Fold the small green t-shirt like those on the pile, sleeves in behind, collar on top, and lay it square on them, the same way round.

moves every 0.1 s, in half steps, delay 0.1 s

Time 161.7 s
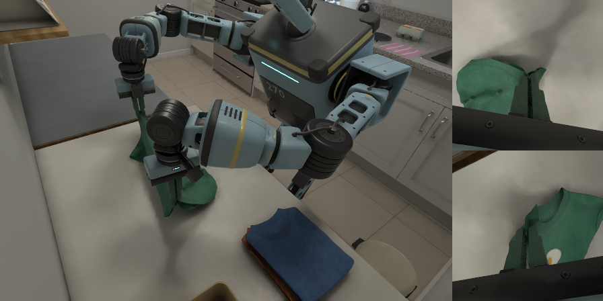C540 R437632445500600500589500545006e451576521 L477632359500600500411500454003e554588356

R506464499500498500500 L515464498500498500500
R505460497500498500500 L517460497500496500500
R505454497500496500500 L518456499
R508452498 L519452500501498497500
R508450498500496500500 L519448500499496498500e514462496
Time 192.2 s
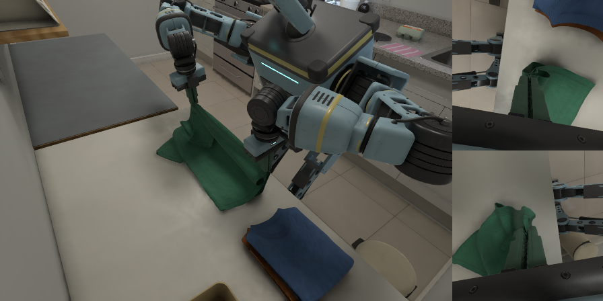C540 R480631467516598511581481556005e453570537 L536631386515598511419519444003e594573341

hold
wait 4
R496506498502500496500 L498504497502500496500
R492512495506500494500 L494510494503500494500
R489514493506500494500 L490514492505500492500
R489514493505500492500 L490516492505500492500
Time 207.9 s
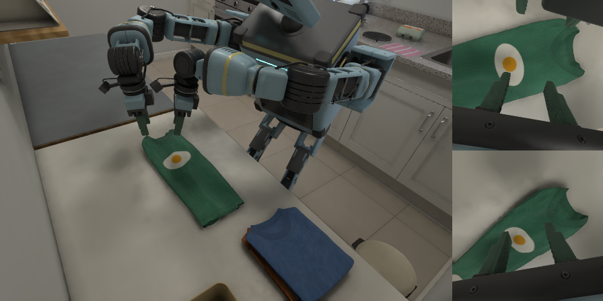C540 R448630421510599502482500598050e440574499 L470630425478597496482500598050e550574394

B490464571
B490465570
R500500500 B491466566
B491468562
B492472555
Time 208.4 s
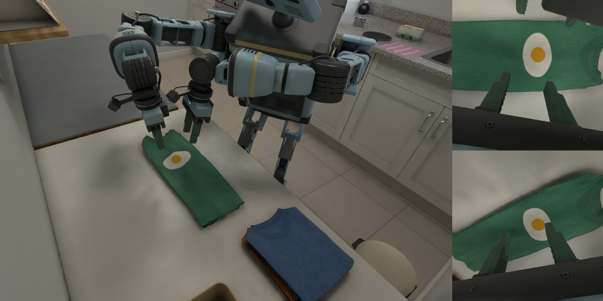C540 R462630405509599505455500589050e432574476 L482630415480597490455500589050e569574410

B493476547
B494480539
B495485530
B497490520
B499496509
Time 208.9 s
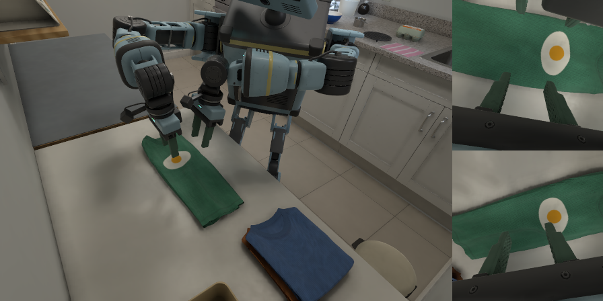C540 R470630399509599506444500583050e431574466 L488630412482597487443500582050e575574418

hold
hold
hold
hold
hold
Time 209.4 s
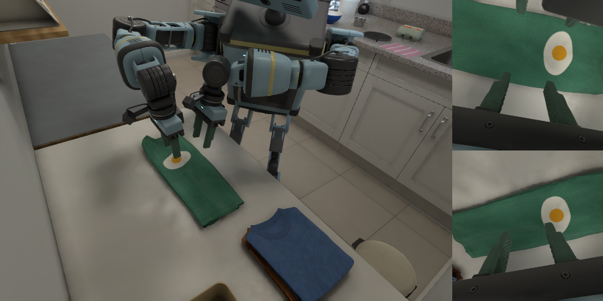C540 R471630399509599506443500582050e431574465 L489630411482597487443500582050e576574418

hold
R498510501 L498510501
R498518504 L498520504
R498526504 L498526504
R498528504 L498528504
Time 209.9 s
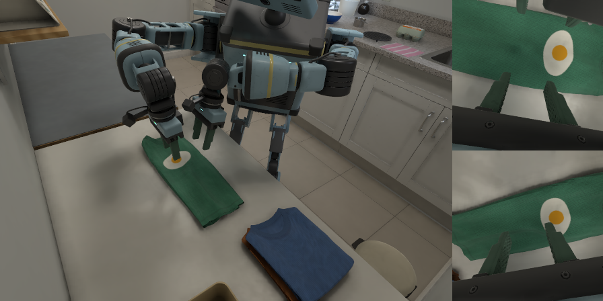C540 R470633399509599506443500582050e431575465 L489633412482597487443500582050e576575418

R498532504 L498532504
R498534504 L496534505
R498536504 L496536505
R496538505 L498538504
R498540504 L499538505
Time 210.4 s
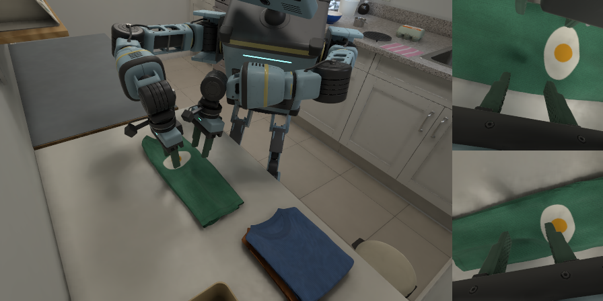C540 R469643400509599506443500582050e429580465 L488643413482597487443500582050e575581418

R498538501 L498538504
R498536501 L498536501
R498536501 L500534500
R498532501 L500532500
R501530502 L500528500
